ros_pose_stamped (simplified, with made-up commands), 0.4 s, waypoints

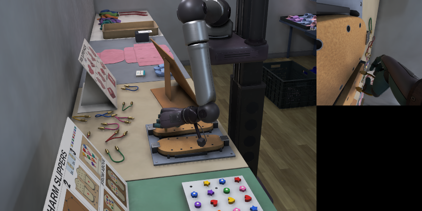R 342 274 63, 9 -86 -50, 100 9 3, 12, tips 17 28 107, 17 67 108, 6 43 73, -10 40 65, -21 39 58. Base. Camera 495 1451 689, -10 -90 -42, -99 13 -4
pose: {position: {x: 0.3420, y: 0.2744, z: 0.0631}, orientation: {x: 0.589, y: 0.636, z: -0.328, w: 0.376}}
gripper: {position: 0.0123}
thumb: {thumb_x: 0.0174, thumb_y: 0.0278, thumb_z: 0.1067}
index: {index_x: 0.0173, index_y: 0.0667, index_z: 0.1077}
middle: {middle_x: 0.0065, middle_y: 0.0434, middle_z: 0.0731}
ring: {ring_x: -0.0100, ring_y: 0.0400, ring_z: 0.0653}
little: {little_x: -0.0213, little_y: 0.0388, little_z: 0.0584}
base: {forward: 0.0000, left: 0.0000, turn_left: 0.000}

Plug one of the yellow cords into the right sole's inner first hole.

pose: {position: {x: 0.3373, y: 0.3091, z: 0.0977}, orientation: {x: 0.638, y: 0.697, z: -0.222, w: 0.240}}
gripper: {position: 0.0124}
thumb: {thumb_x: 0.0177, thumb_y: 0.0276, thumb_z: 0.1060}
index: {index_x: 0.0177, index_y: 0.0666, index_z: 0.1072}
middle: {middle_x: 0.0065, middle_y: 0.0434, middle_z: 0.0745}
ring: {ring_x: -0.0101, ring_y: 0.0401, ring_z: 0.0657}
little: {little_x: -0.0213, little_y: 0.0388, little_z: 0.0594}
base: {forward: -0.0001, left: 0.0000, turn_left: 0.000}
